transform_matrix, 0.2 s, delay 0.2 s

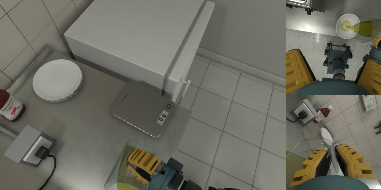R 635 -48 1038, 98 -15 -14, 8 -38 92, 7. L 590 160 1172, 0 0 -100, 0 -100 0, 87. Camera 591 8 1531, 19 -41 -89, -90 -44 1
right matrix: 0.188 0.077 0.979 0.635 0.913 -0.380 -0.146 -0.048 0.361 0.922 -0.141 1.038; gripper: 0.007
left matrix: 1.000 0.000 0.000 0.590 0.000 -1.000 0.000 0.160 0.000 0.000 -1.000 1.172; gripper: 0.087

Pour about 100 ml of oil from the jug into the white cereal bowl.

right matrix: 0.188 0.076 0.979 0.635 0.916 -0.374 -0.147 -0.048 0.355 0.924 -0.140 1.040; gripper: 0.001
